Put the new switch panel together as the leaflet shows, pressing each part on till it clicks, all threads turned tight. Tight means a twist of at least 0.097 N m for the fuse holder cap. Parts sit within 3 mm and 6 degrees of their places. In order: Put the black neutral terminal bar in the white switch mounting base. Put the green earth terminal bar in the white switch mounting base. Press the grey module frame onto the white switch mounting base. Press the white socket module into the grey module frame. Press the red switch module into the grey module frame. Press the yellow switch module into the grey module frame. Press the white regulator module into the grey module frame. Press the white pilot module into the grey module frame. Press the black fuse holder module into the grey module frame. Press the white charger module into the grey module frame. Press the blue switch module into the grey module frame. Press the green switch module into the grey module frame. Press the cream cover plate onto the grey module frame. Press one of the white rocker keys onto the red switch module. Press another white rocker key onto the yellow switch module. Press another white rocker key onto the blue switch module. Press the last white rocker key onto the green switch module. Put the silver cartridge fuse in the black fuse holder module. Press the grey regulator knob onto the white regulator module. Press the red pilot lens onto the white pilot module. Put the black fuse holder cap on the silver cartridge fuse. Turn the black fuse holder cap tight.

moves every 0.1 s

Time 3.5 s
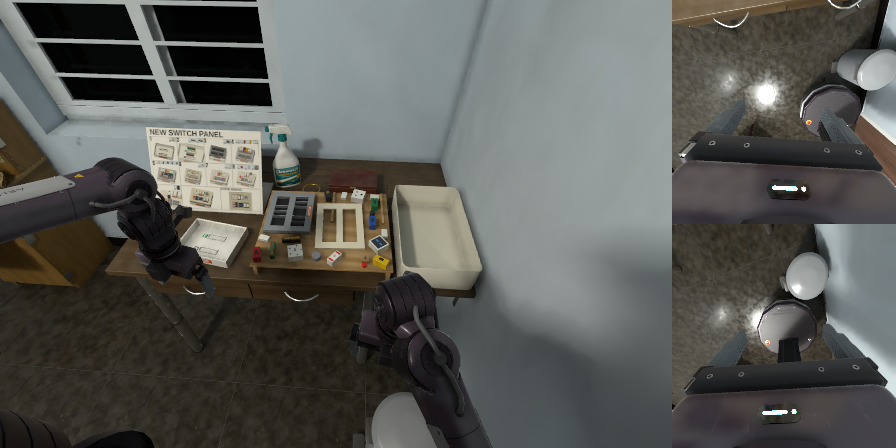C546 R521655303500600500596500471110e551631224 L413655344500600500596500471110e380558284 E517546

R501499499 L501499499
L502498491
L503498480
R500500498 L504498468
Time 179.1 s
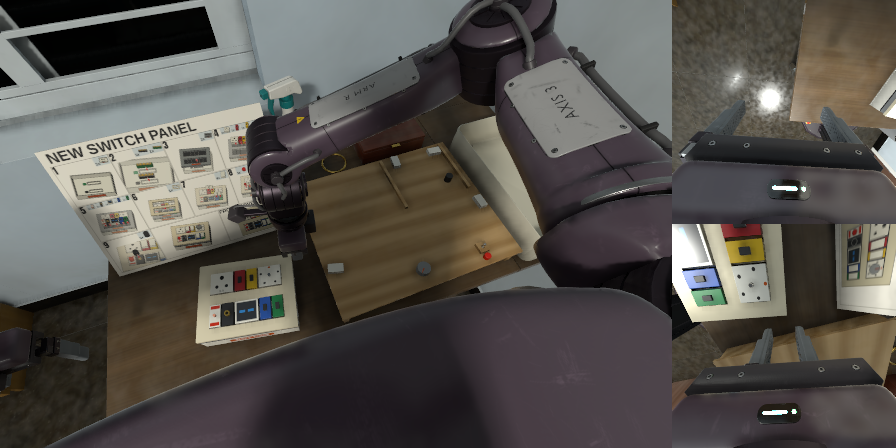C560 R479655320500600500482500598032e541551327 L375648259500600500594500534110e372553190 E480560

R547500539
R547500540500499500500
R547500539500498500500
R546499539e533492495
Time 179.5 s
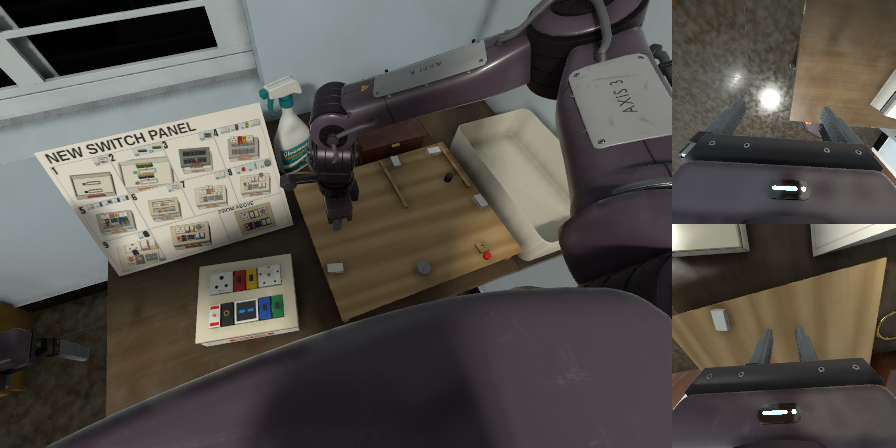C560 R499655338500600500480500598032e560549326 L375648259500600500594500534110e372553190 E480560

R546499539501499500500
R546500540
R546500539500499499500
R546499539500498500500
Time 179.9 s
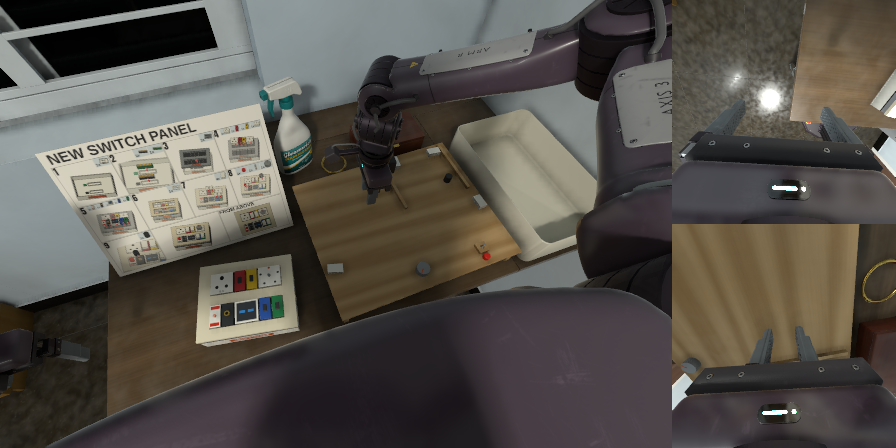C560 R519656356500600500478500598032e573547323 L374649259500600500594500534110e371553190 E480560

R546499539
R547499539501499500500
R547499539
R546500539500499499500e500512501
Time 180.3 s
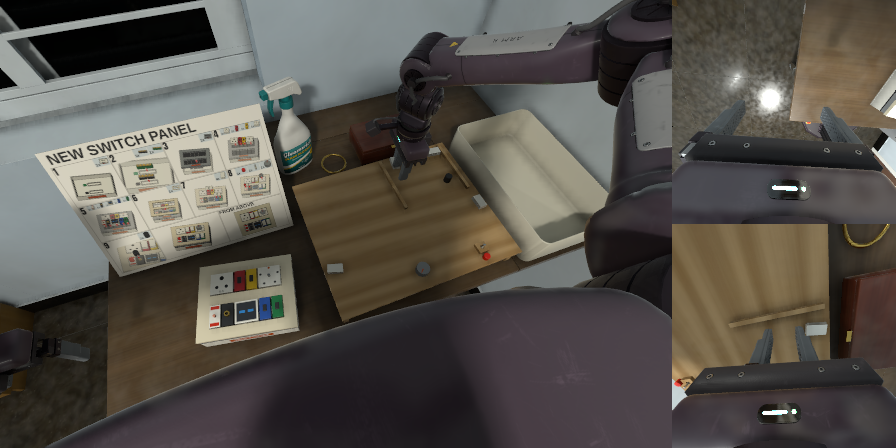C560 R540655373500600500477500597032e578548321 L374649259500600500594500534110e371553190 E480560

R546500539
R545500538500499500500
R540499535
R535502529
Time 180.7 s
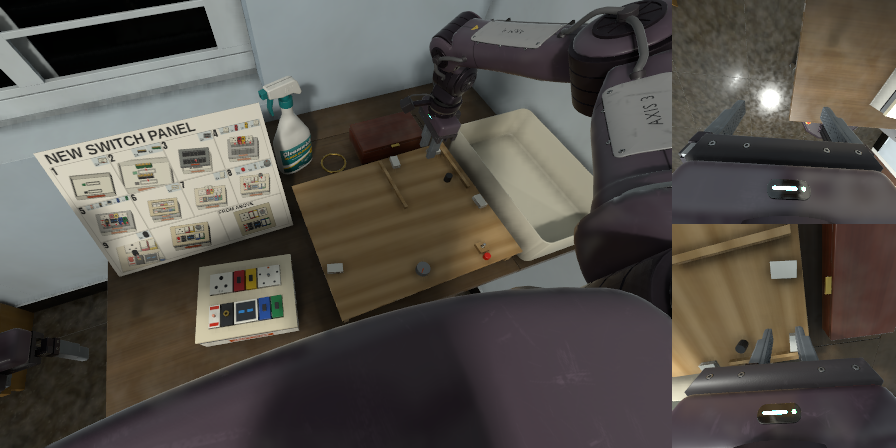C560 R558655390500600499475501597032e574552323 L374648259500600500594500534110e371553190 E480560

R524507520
R514509511
R506506504
hold
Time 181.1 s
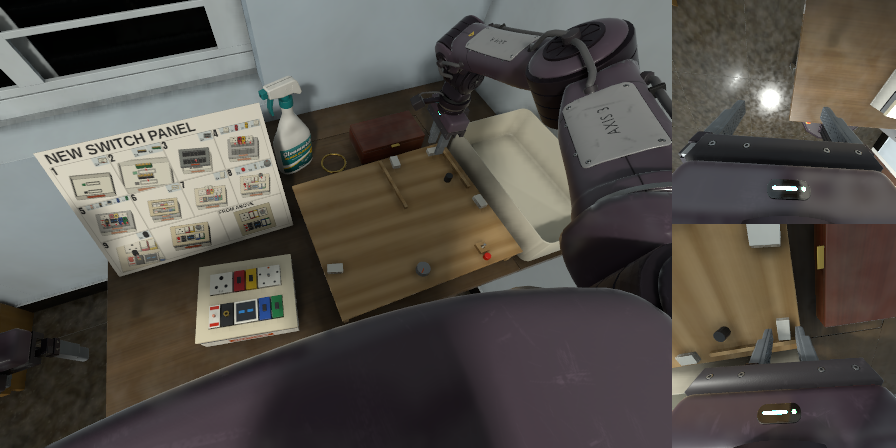C560 R564658394500600499475500597032e567558324 L374648259500600500594500534110e371553190 E480560

hold
R501499499
hold
hold
hold
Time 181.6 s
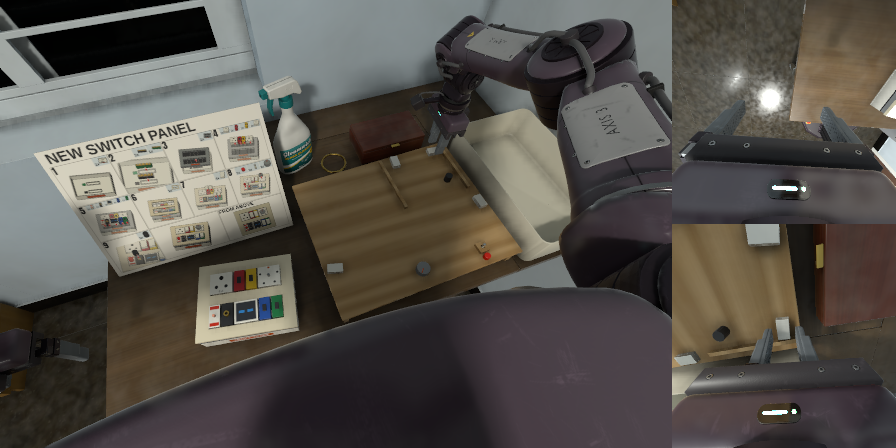C560 R564659395500600500475500597032e566558325 L374648259500600500594500534110e371553190 E480560

hold
R500499497
R499499496
R500499497
hold
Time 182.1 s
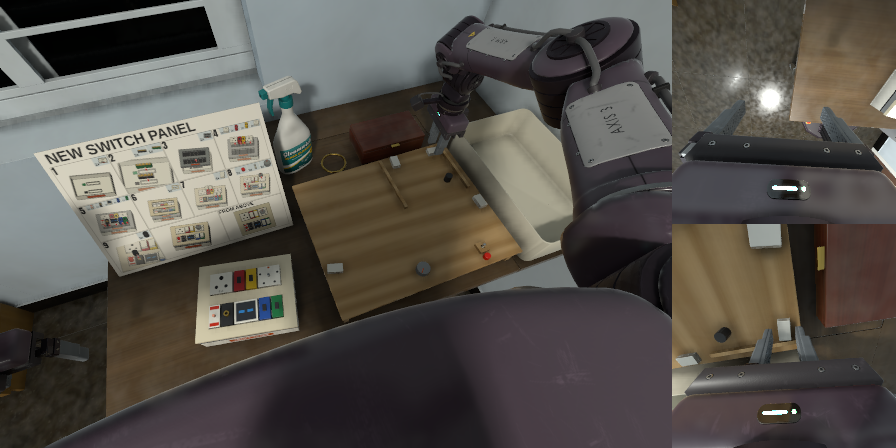C560 R563658394500600500475500597032e567558325 L374648259500600500594500534110e371553190 E480560

hold
hold
R500501498500499500500
R500503498500498500500
R501505499
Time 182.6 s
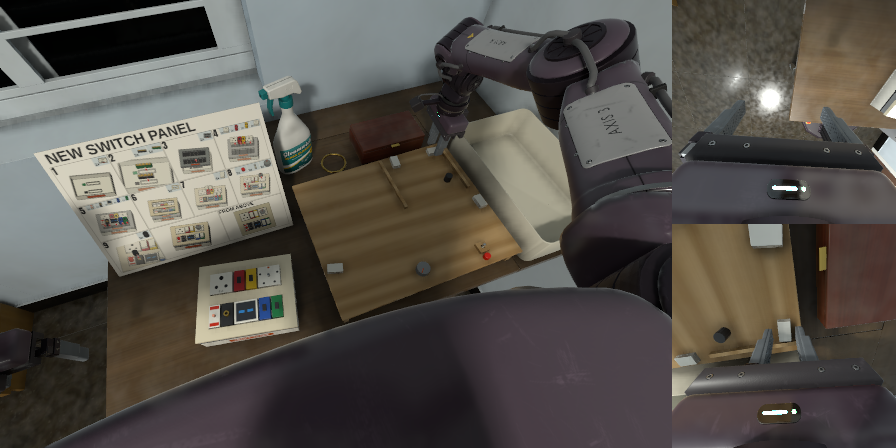C560 R563659394500600500474500597032e567558325 L374648259500600500594500534110e371553190 E480560

R501506499
R500505498
R500504498
hold
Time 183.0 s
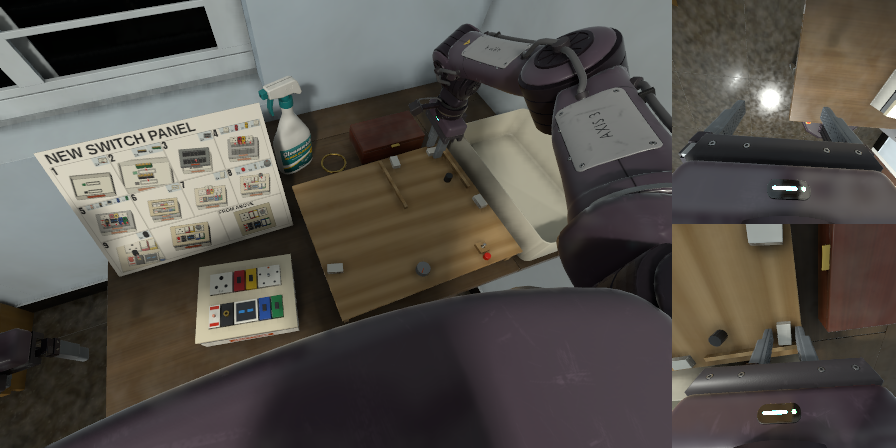C560 R563662394500600500474500596032e565560325 L374648259500600500594500534110e371553190 E480560

hold
hold
R500499498501500500468
hold
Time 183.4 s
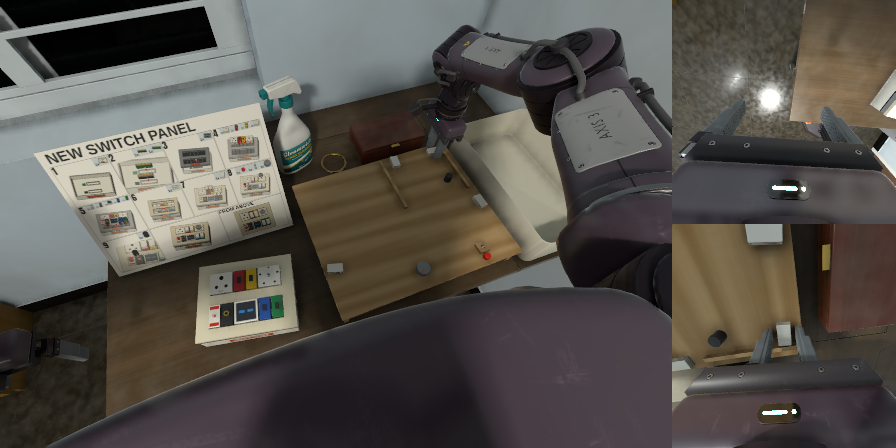C560 R563662394500600500474500596032e566560325 L374648259500600500594500534110e371553190 E480560

hold
hold
hold
hold
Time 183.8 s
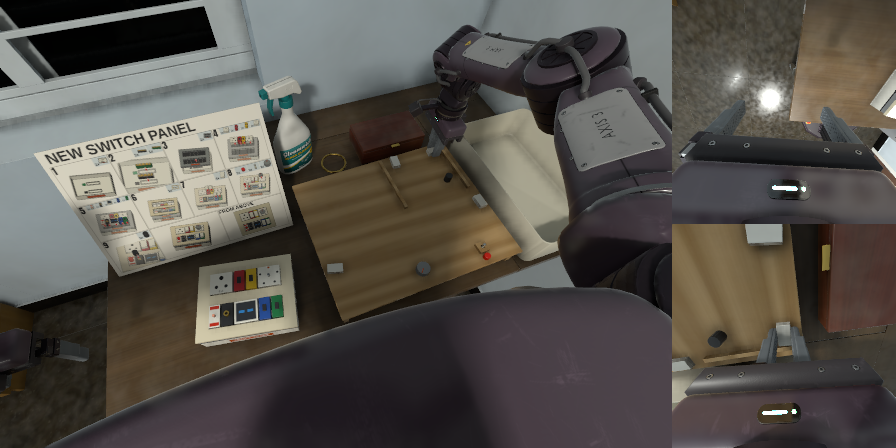C560 R563662394500600500474500596018e566560324 L374648259500600500594500534110e371553190 E480560

hold
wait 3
R498489496
R493479492500499500500
R481478482499496500500
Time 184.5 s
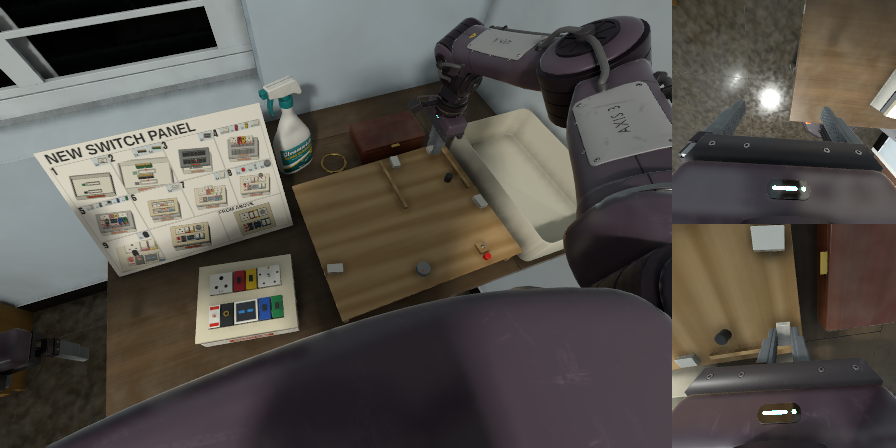C560 R562658393500600501473499596018e570556324 L374648259500600500594500534110e371553190 E480560

R468484472499493500500
R458491466500489500500
R453497462500486500500
R452499462500484500500
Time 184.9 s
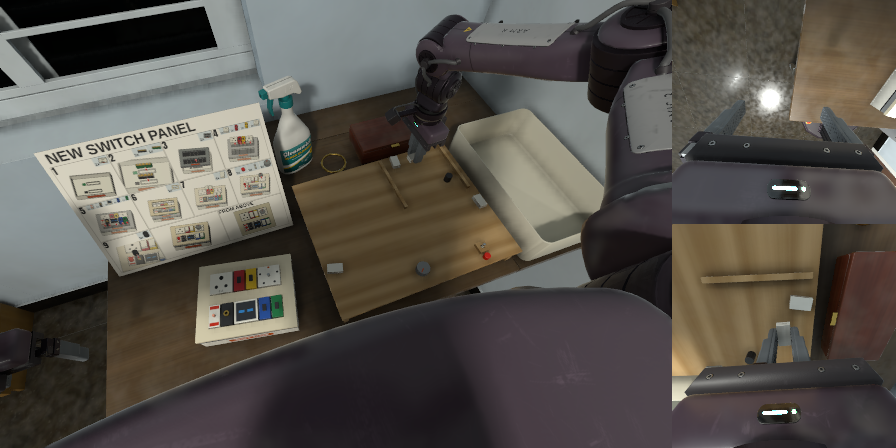C560 R544654379501600501458500591018e578550321 L374648259500600500594500534110e371553190 E480560

R452500462499483501500
R452500461499482501500
R452500461500481500500
R452499461500479500500
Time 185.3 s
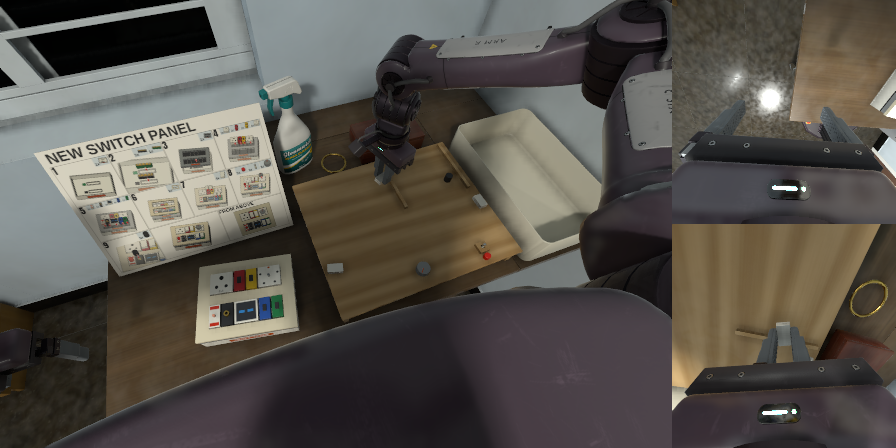C560 R523654363500600501435500576018e575549323 L374648259500600500594500534110e371553190 E480560

R452500460499479500500
R452500461499479500500e470497509
R453500462500478500500
R453499462500478501500
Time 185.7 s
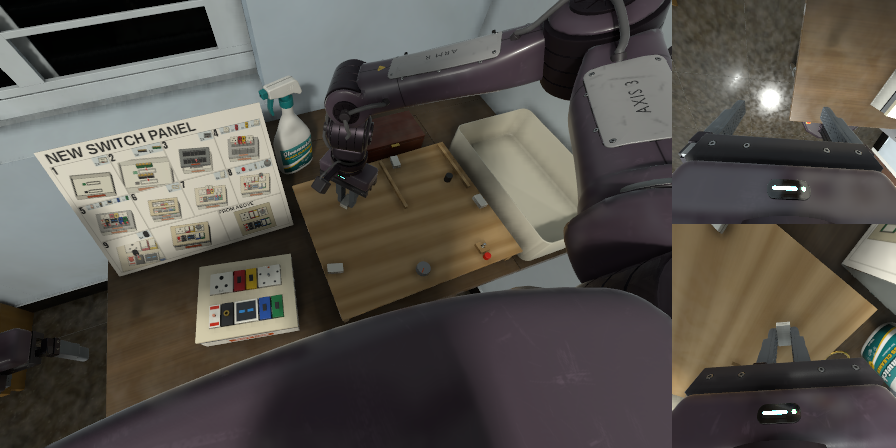C560 R501654345501600500413501550018e563548326 L374648259500600500594500534110e372553190 E480560

R453499462500479501500
R453500462500480500500
R453500462500480500500e453502500
R452499461500481501500e452499497
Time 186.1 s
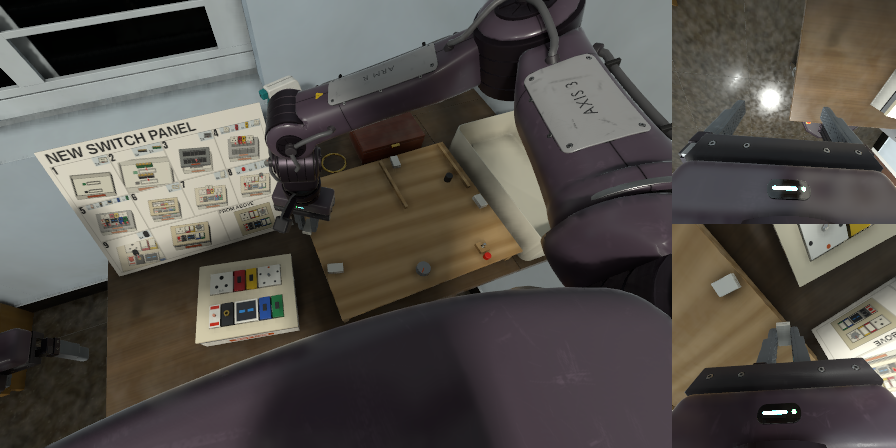C560 R479654329501600500402501519018e544549327 L375648259500600500594500534110e372553190 E480560

R453499462500482501500
R453499462500483500500
R454500463500485500500
R459501466500488501500
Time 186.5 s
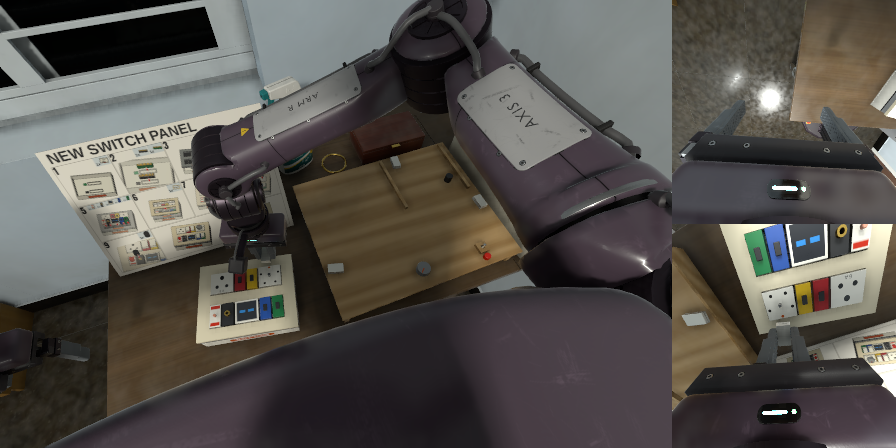C560 R458654312501600500400501493018e523551323 L375648259500600500594500534110e372553191 E480560

R465502471500491501500
R476506479500494501500
R487510488
R495507495500499500500
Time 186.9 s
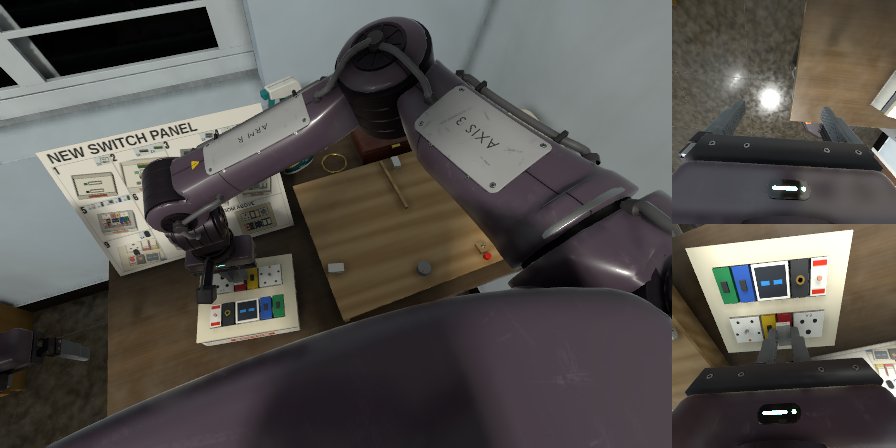C560 R446657303500600500401500484018e511554317 L375648259500600500594500534110e372553191 E480560

R500502499
hold
hold
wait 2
R502499500
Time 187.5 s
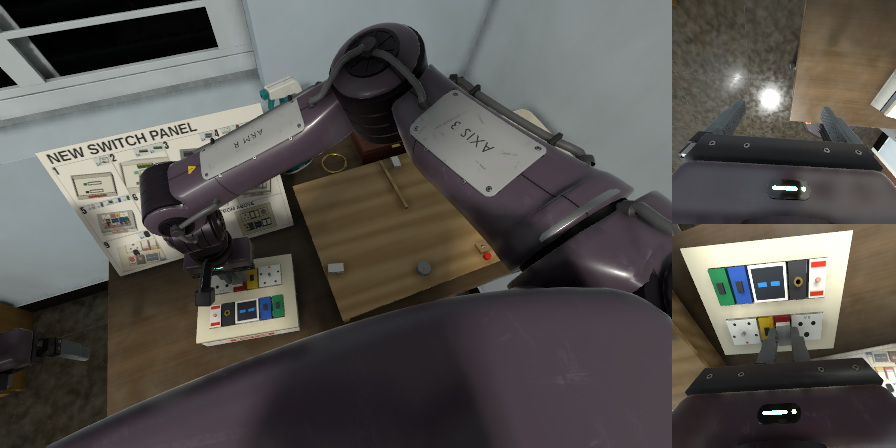C560 R446658303500600500401500483018e510555317 L375648259500600500594500534110e372553191 E480560

R502499501
R502499501
hold
hold
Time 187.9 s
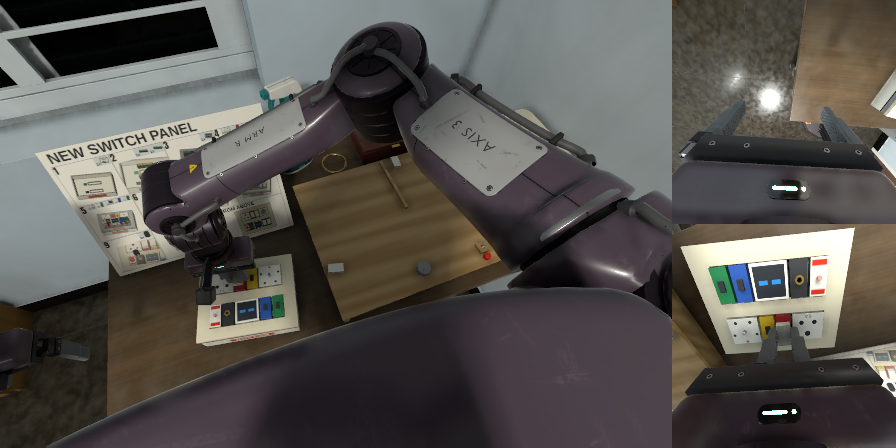C560 R446658303500600500401500483018e511555317 L375648259500600500594500534110e372553191 E480560

hold
R502501499
R502503499
R501503499
R501502499
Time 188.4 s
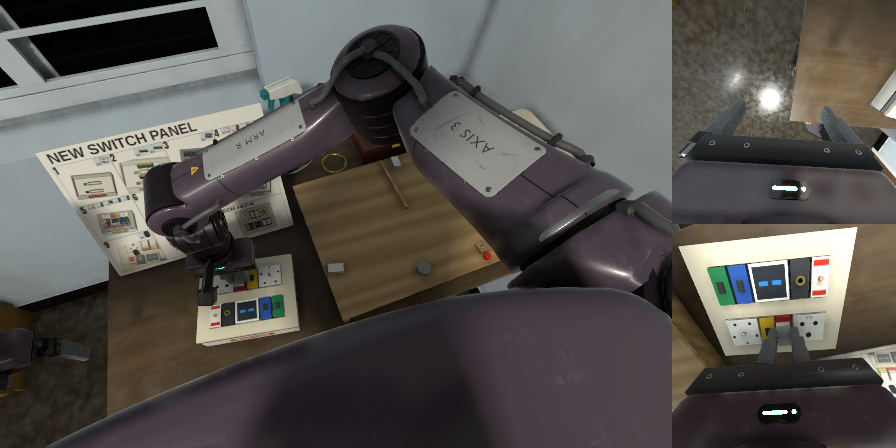C560 R446659303500600500401500483018e510556317 L375648259500600500594500534110e372553191 E480560

R501502500
R501502501
R502501500
R503501499
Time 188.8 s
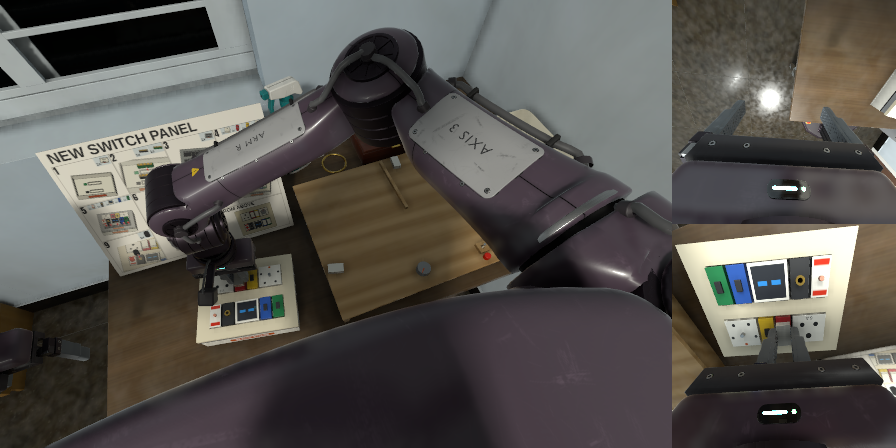C560 R446660303500600500401500483018e510556317 L375648259500600500594500534110e372553191 E480560

R503501498
R502502497
R500501498
R499499500
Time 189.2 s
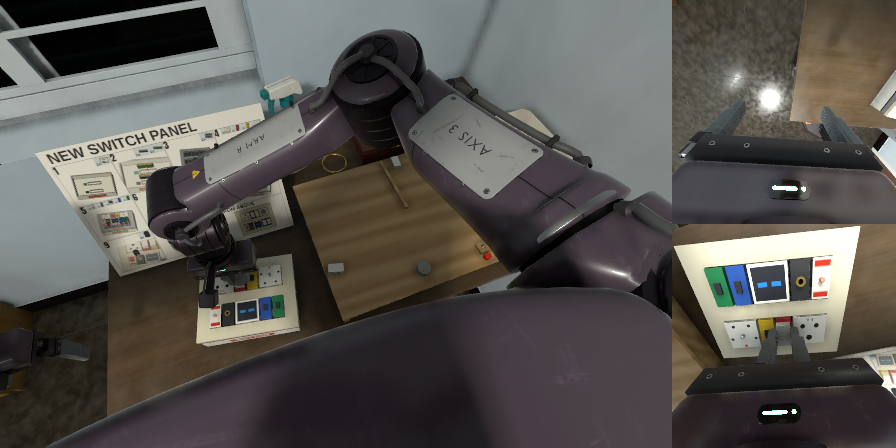C560 R446660303500600500401500483018e510556316 L375648259500600500594500534110e372553191 E480560

R500500500
R502500500
hold
hold
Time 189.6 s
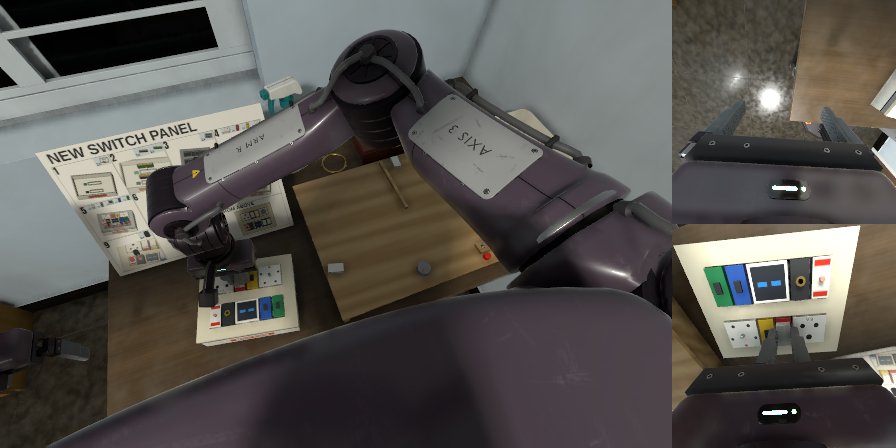C560 R446660303500600500401500483018e510556317 L375648259500600500594500534110e372553191 E480560

hold
R501503499
R501505499
R501508499
R501510499
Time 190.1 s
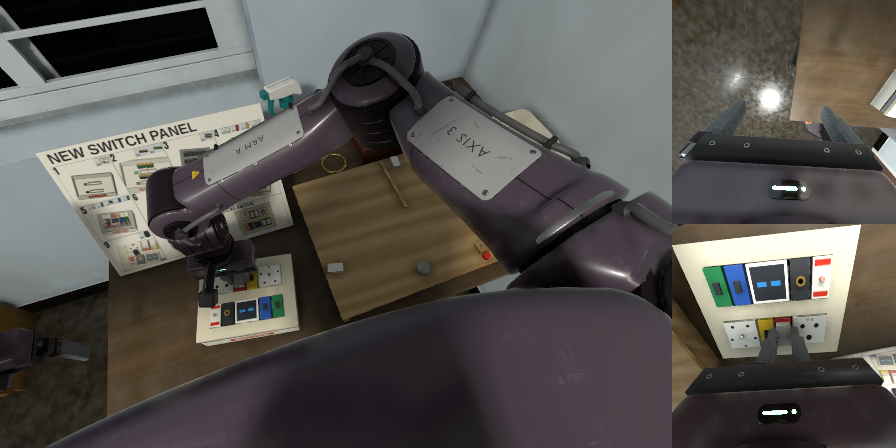C560 R446661303500600501401500483018e509557317 L375648260500600500594500534110e371553191 E480560

R502510499
R502509499
R502506499
R502502499
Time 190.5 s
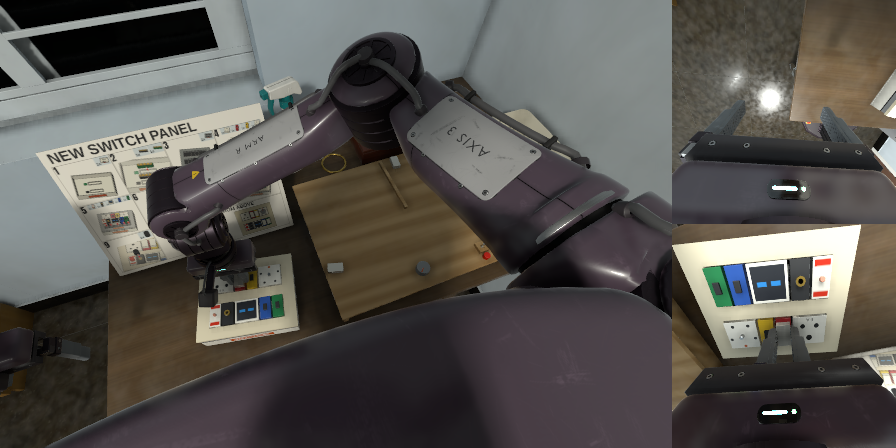C560 R446661303500600501401500483018e510557317 L375649260500600500594500534110e371553192 E480560

hold
R502501499
hold
hold
R501501499500501500510
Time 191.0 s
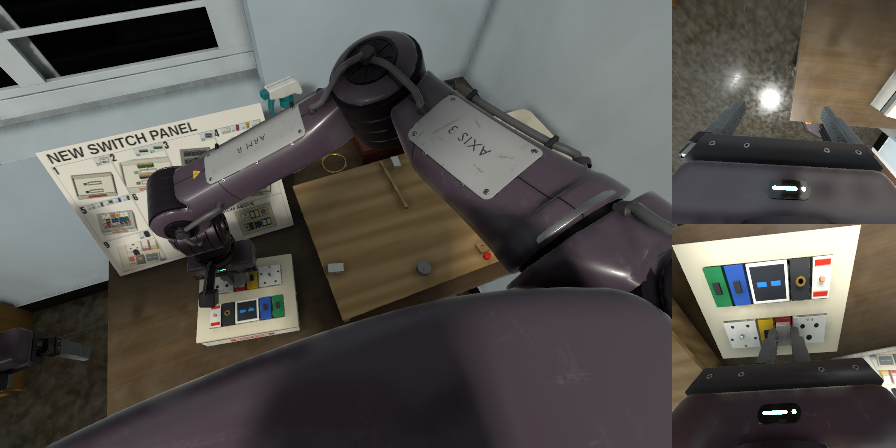C560 R446661303500600500401500483018e510557317 L375648259500600500594500534110e372553191 E480560

R501500499500501500508
hold
hold
hold
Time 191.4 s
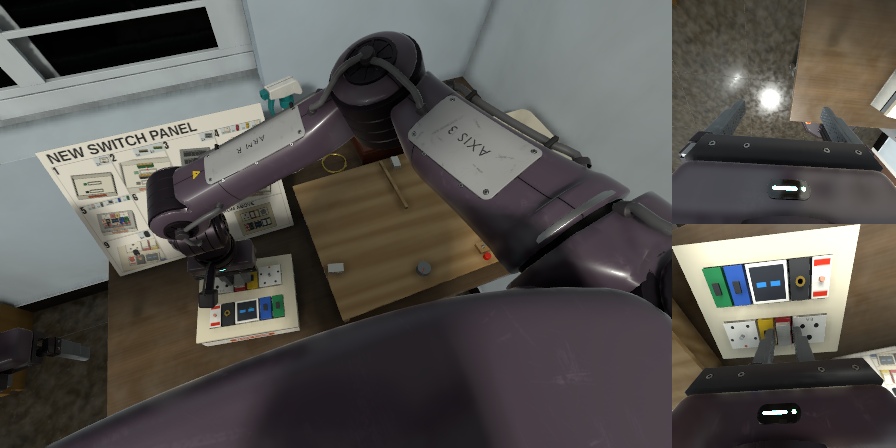C560 R446661303500600500401500484026e510557317 L375648259500600500594500534110e372553191 E480560

hold
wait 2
R505488500500500500520e503490502
R511478501
R527480503
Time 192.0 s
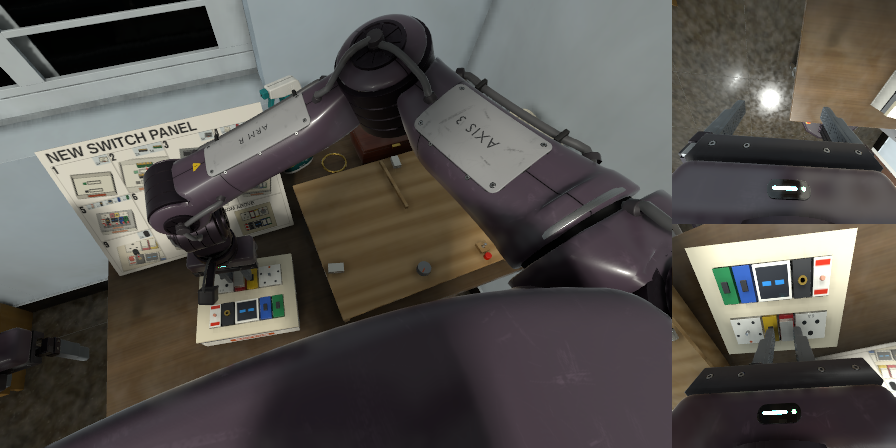C560 R448656303500600500401500484026e513553318 L375648259500600500594500534110e372553191 E480560

R544488506500502500500
R555494508500503500500
R561498508500503500500
R562500507499504500500e553492511
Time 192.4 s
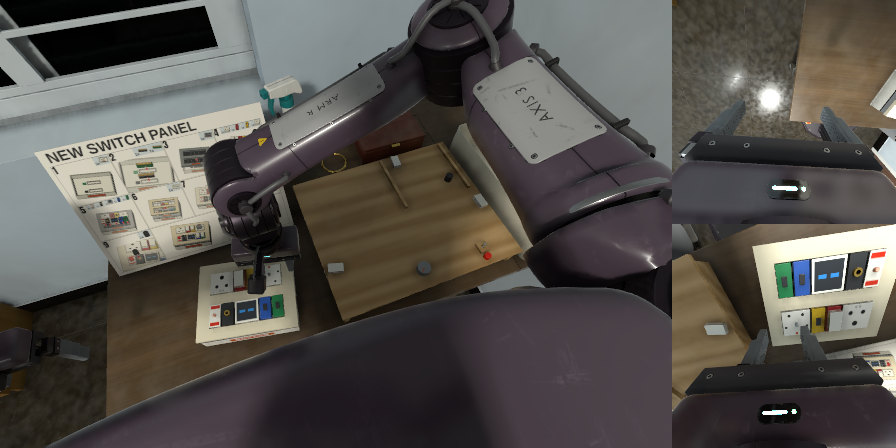C560 R471652306500600501401500488046e533549326 L375648259500600500594500534110e372553190 E480560

R560500507499504500500
R554503506500503500500
R546507506
R529513504
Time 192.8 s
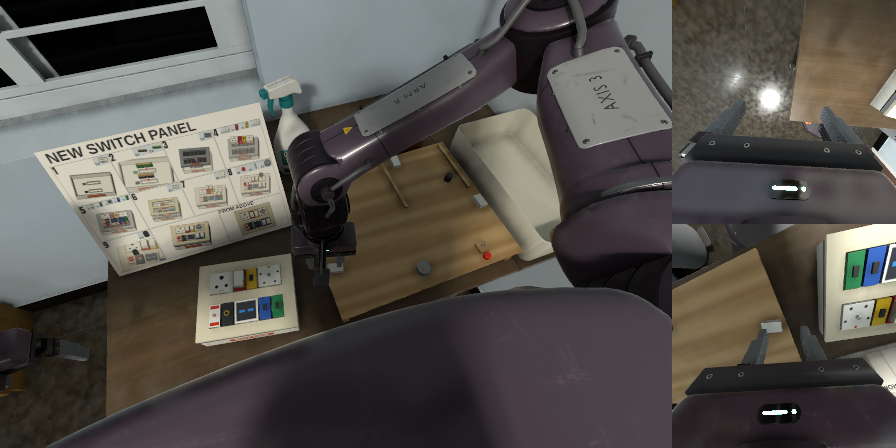C560 R492653309499600500400499492046e555547327 L375648259500600500594500534110e372553190 E480560

R513517501
R505511500500501499500
R501503500
hold
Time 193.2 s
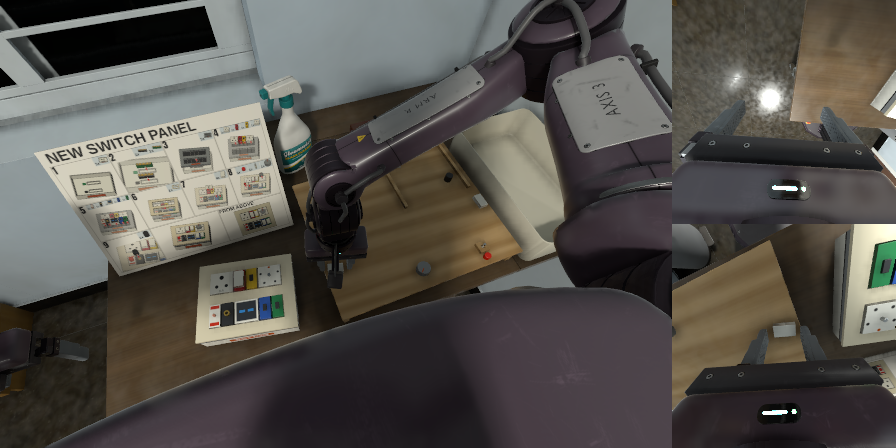C560 R497659310500600500400500493046e557550327 L374648259500600500594500534110e372553190 E480560

hold
R501501499
R501504500500499500500
R501506500
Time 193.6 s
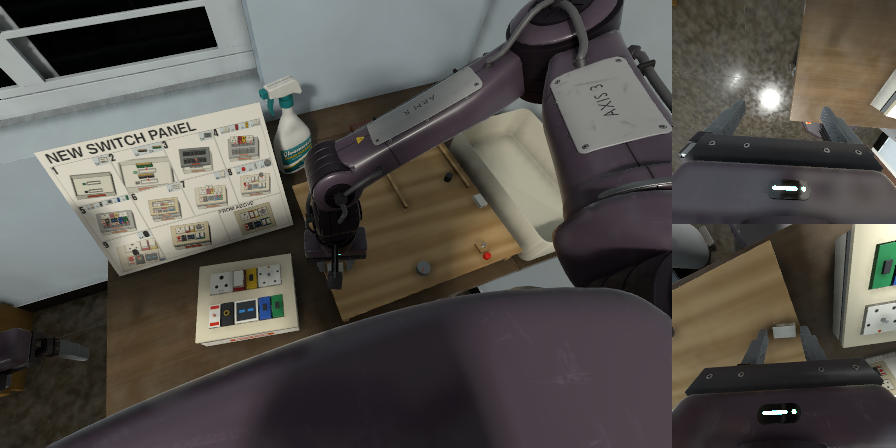C560 R497660310500600500400500492046e557551327 L374648259500600500594500534110e372553191 E480560

R501507499
R501507499
R501505499
hold
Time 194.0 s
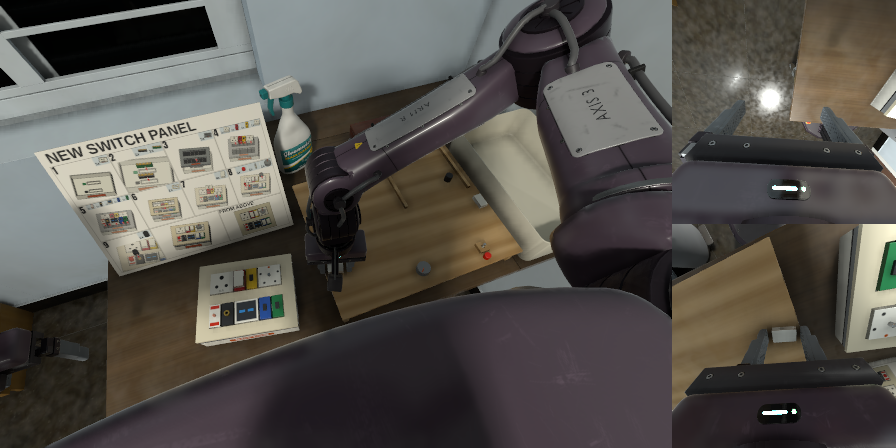C560 R497662310501600500400501492046e556552327 L375648259500600500594500534110e372553190 E480560

R501500500
hold
hold
R501500499500500501460
R501500499500500501460
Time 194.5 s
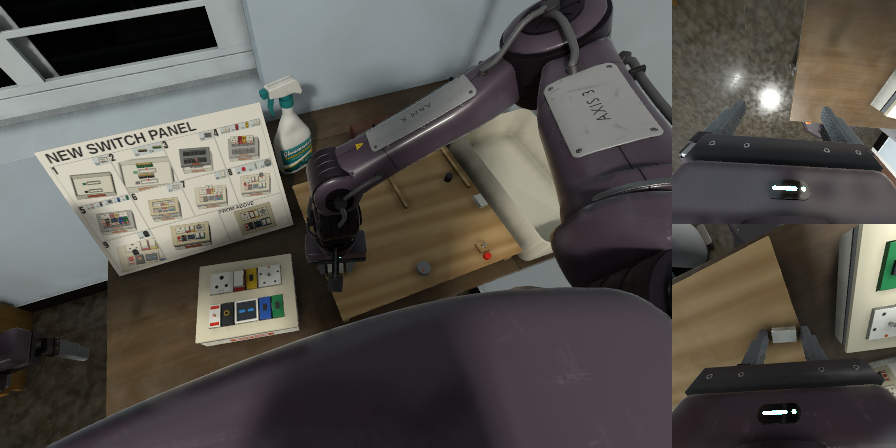C560 R497663310500600500400500492046e557552327 L375648259500600500594500534110e372553190 E480560

R501499499500500500460
R501499500500500500460
hold
hold
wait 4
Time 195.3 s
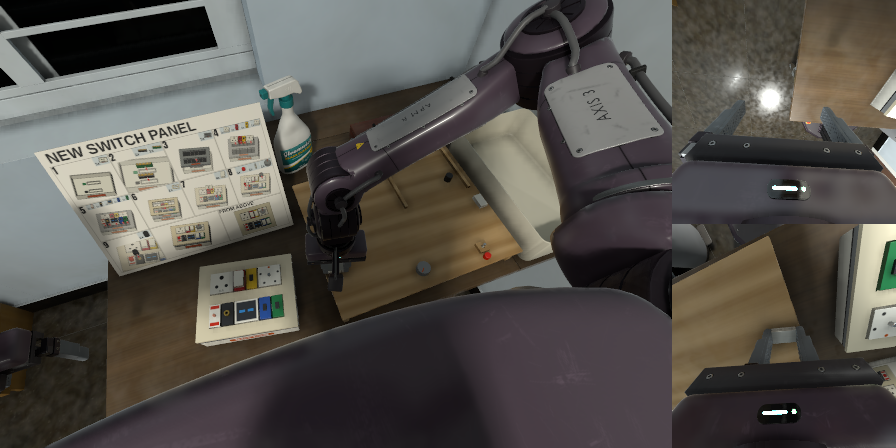C560 R497663310500600500400500492033e557552327 L375648259500600500594500534110e372553190 E480560

R498489499
R493480498500502500500
R481480496500514500500e483492501
R468485495500526500500
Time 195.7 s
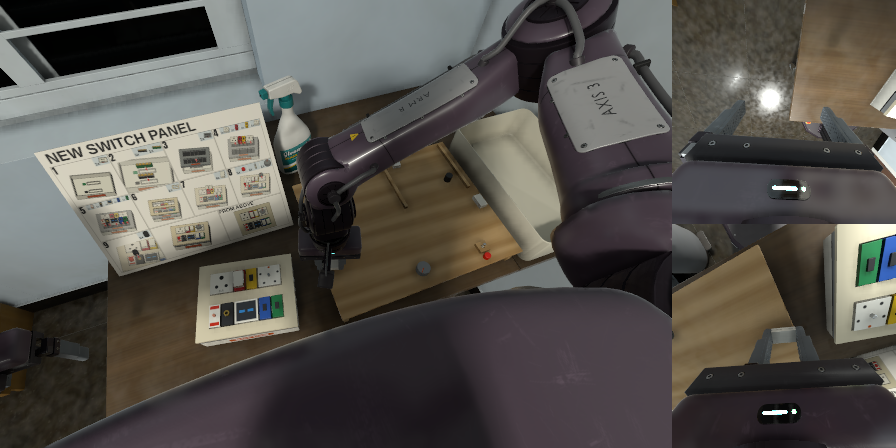C560 R492657309500600500400500501033e553550327 L374648259500600500594500534110e371553191 E480560

R462492495500534500500
R463497494500539500500
R465499495500541500500
R467499495500541500500e468513495
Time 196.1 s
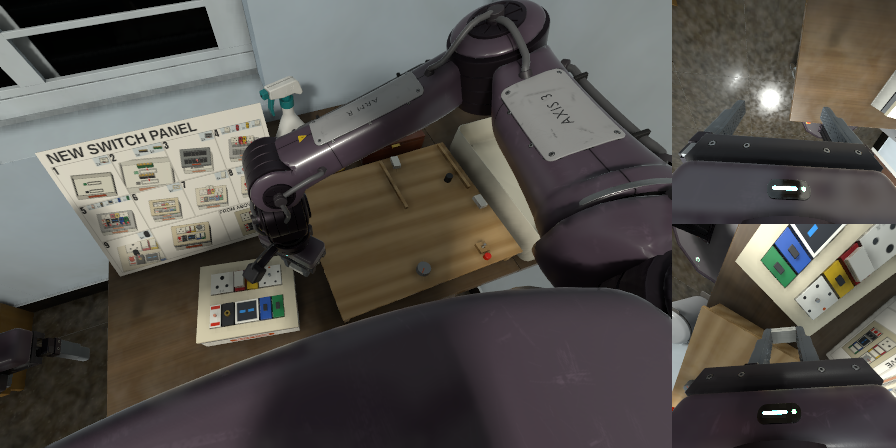C560 R478655307500600500413500549033e540555327 L375649259500600500594500534110e372553191 E480560

R467499495500540500500e470512494
R466500495500539501500e468510492
R466501494500536501500e465503490
R468501495501531500500e467500489
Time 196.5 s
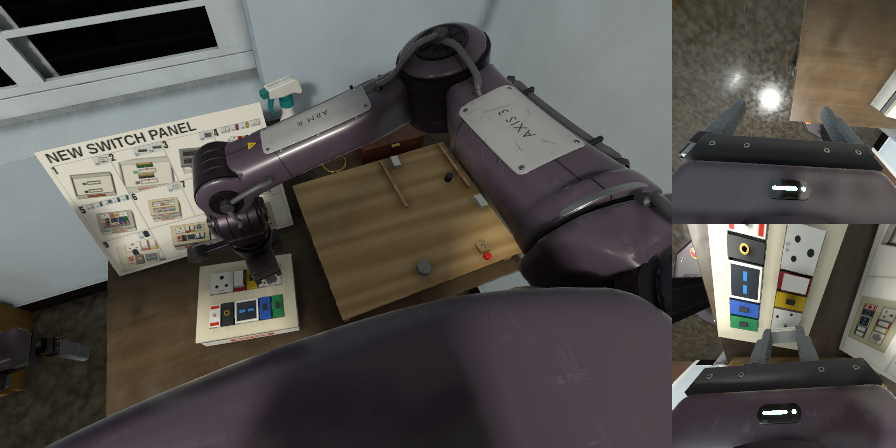C560 R460655305500600500462500593033e526558324 L375648259500600500594500534110e372553190 E480560

R476505496501521500500
R485508497500512501500
R493505499
R499501500500501501500
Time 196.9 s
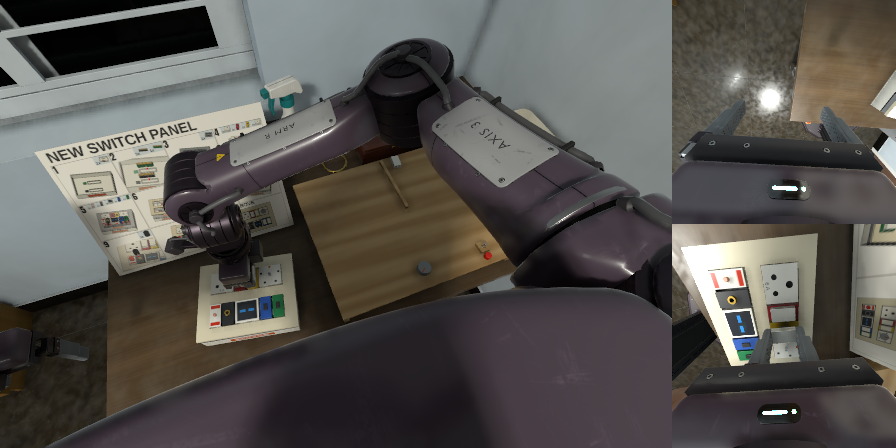C560 R452657304500600500483500599033e519560321 L375648259500600500594500534110e372553191 E480560

hold
hold
R501501499
R501503499
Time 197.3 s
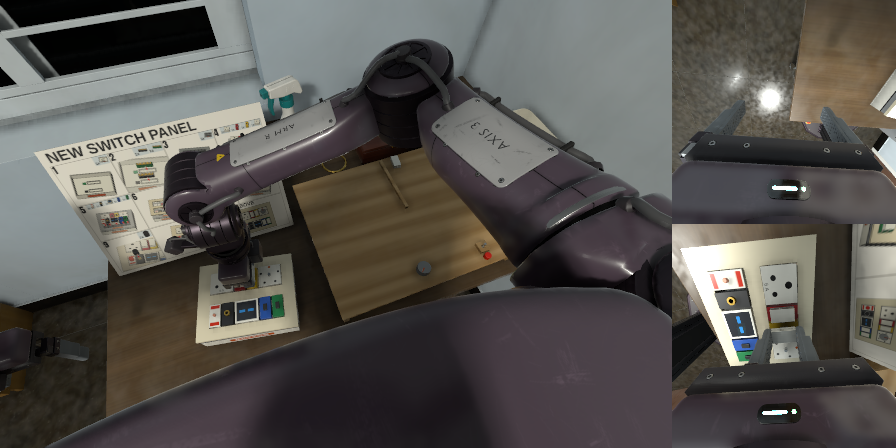C560 R452657304500600500483500599033e519561321 L375648259500600500594500534110e372553191 E480560

R501505500
R502505500
R503504499
R503503499
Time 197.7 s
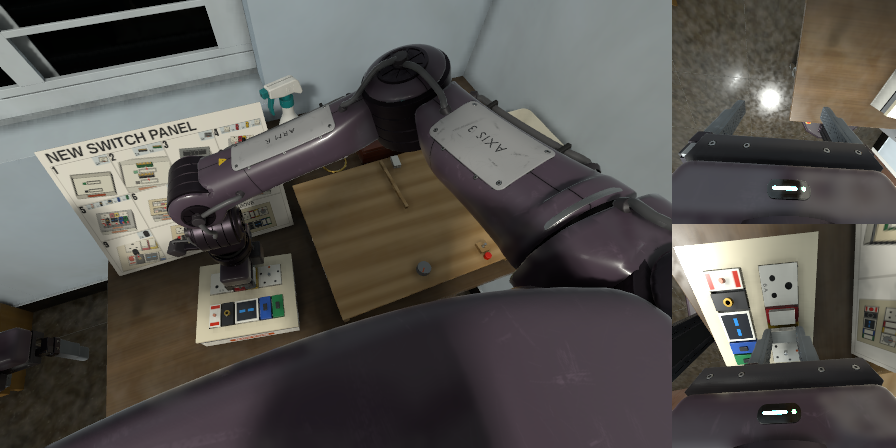C560 R452660304500600500483500599033e519562320 L375648259500600500594500534110e372553191 E480560

R501502499
R500500498500501500500
R499501499
hold
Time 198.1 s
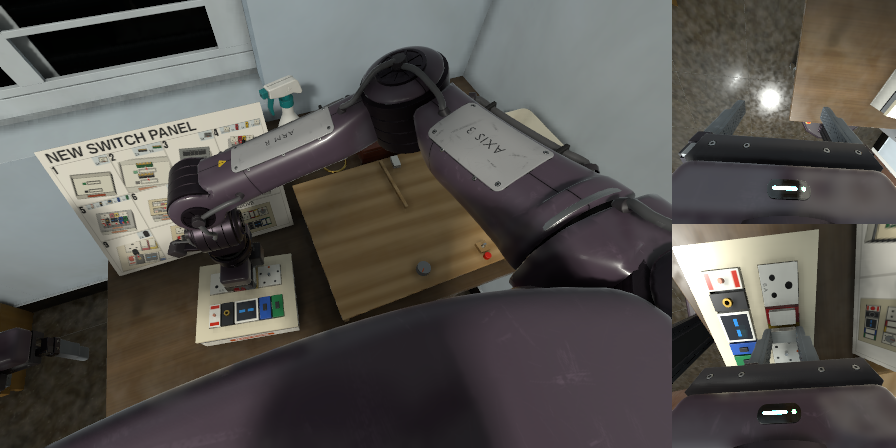C560 R452660304500600500484500599033e518562320 L375648259500600500594500534110e372553191 E480560

R500501501
R501500501
R502499500
R502499499
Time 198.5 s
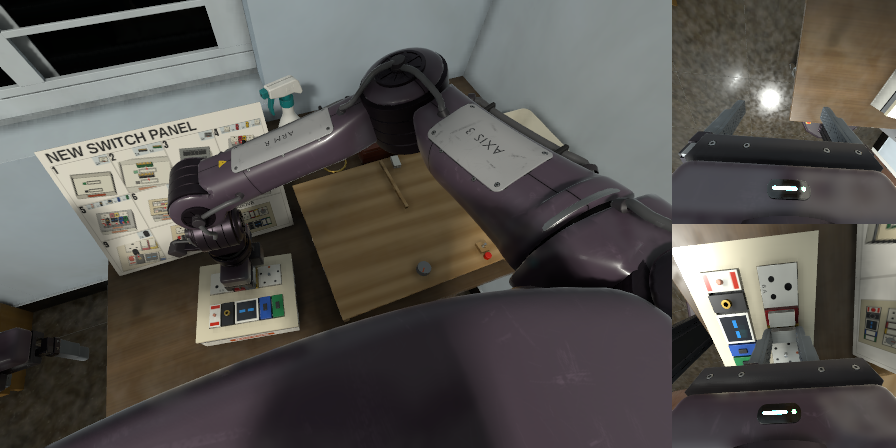C560 R452661304500600500484500599033e518563320 L375648259500600500594500534110e372553191 E480560

hold
hold
R501502499
R501505499
R501508499
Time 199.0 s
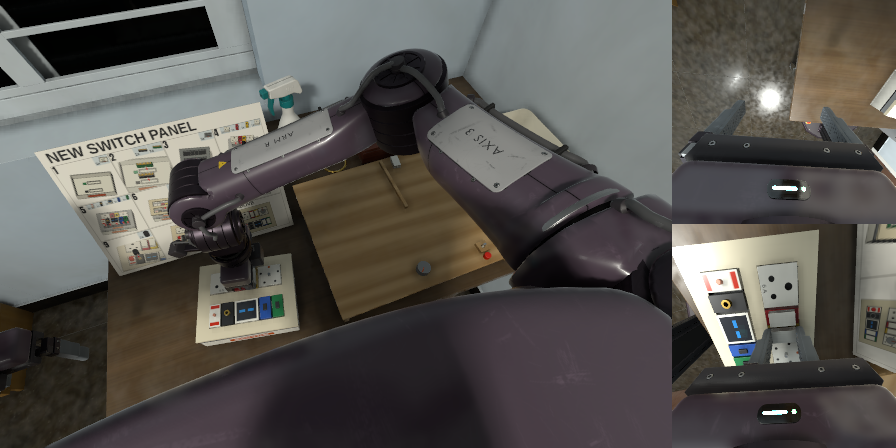C560 R452661304500600500484500599033e518563320 L375648259500600500594500534110e372553191 E480560

R501510499
hold
hold
R502505499
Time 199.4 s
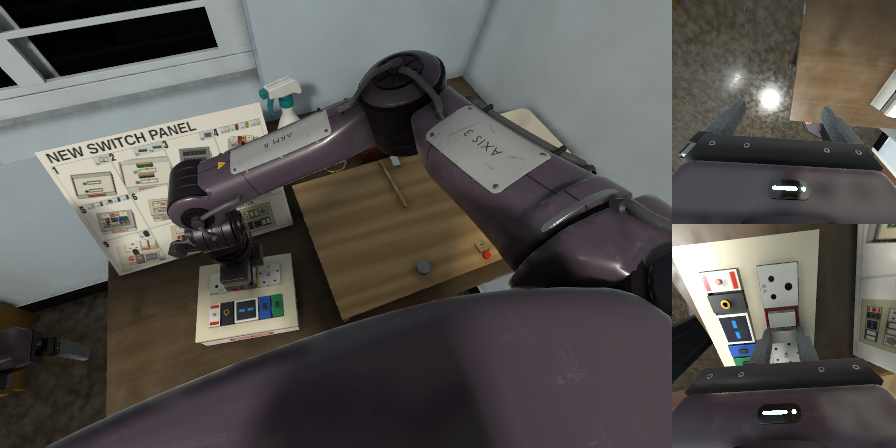C560 R452661305500600500484500599033e517563320 L374648260500600500594500534110e371553191 E480560

R502502499
R502501499
hold
hold
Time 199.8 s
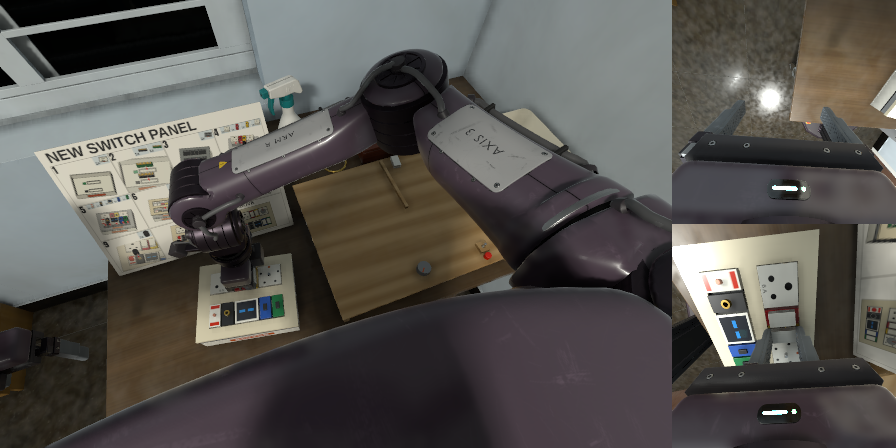C560 R452661304500600500484500599033e518563320 L375648259500600500594500534110e372553191 E480560

hold
R501500499500500500510
R501500499500500500507
hold
hold
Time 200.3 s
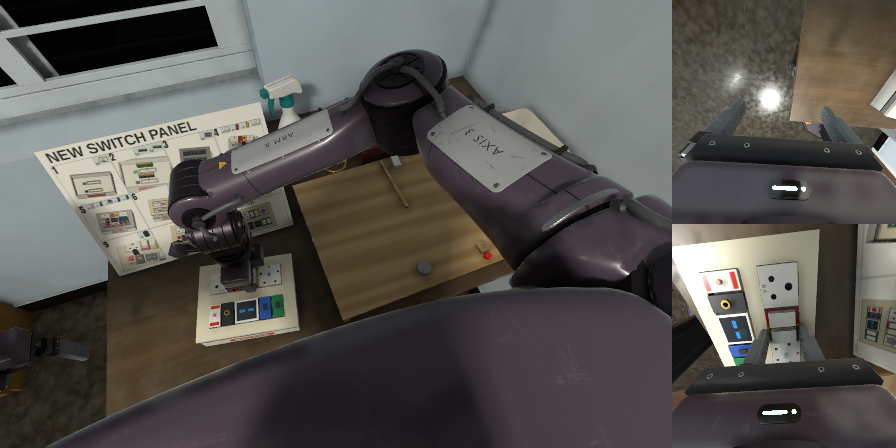C560 R452661304500600500484500599040e518563320 L375648259500600500594500534110e372553191 E480560

hold
hold
hold
R503488501500500500506
R507477505
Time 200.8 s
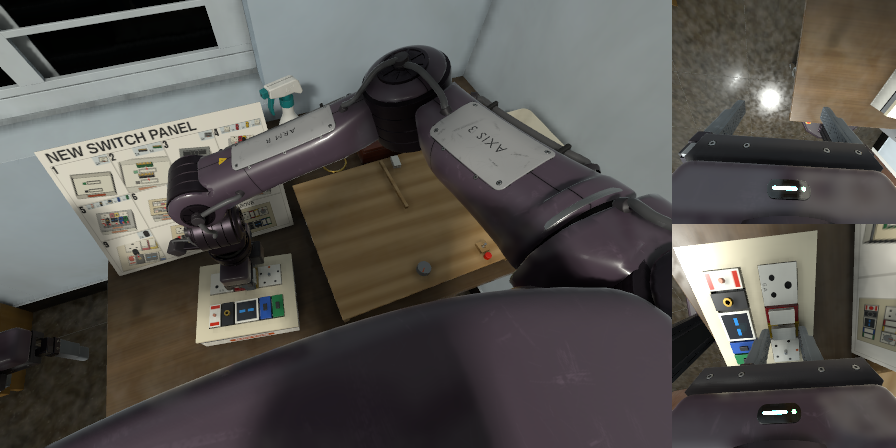C560 R453658305500600500484500599040e519562320 L375648259500600500594500534110e372553190 E480560

R518478516500499500500
R530485527e528486512
R540492536e537488512
R544498540500499500500e542491510 Le499499503
